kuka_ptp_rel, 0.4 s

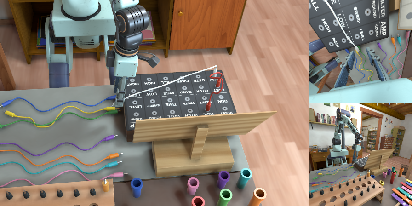R joints -14 23 8 111 -14 50 -59, 449 119 104, 0 -14 -99, 100 0 0, 44. Torso joints 264. Base. Camera 1192 105 933, -64 11 -76, 11 99 5

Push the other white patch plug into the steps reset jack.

PTP_REL {A1 -4.32, A2 1.69, A3 -1.59, A4 1.33, A5 -5.76, A6 -0.05, A7 5.21}
GRIP(21.4)
